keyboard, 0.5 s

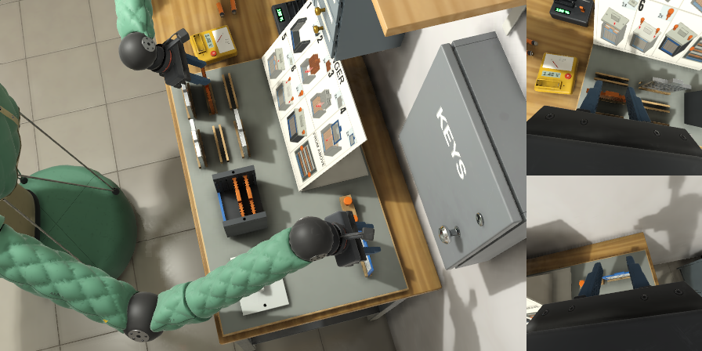R 199 1291 309, 68 72 17, 24 0 -97, 43. L -202 1344 768, 63 76 15, 23 0 -97, 42. Camera 1499, -3 94 34, 100 3 0

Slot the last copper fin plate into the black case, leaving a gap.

L> d1 f28 w1
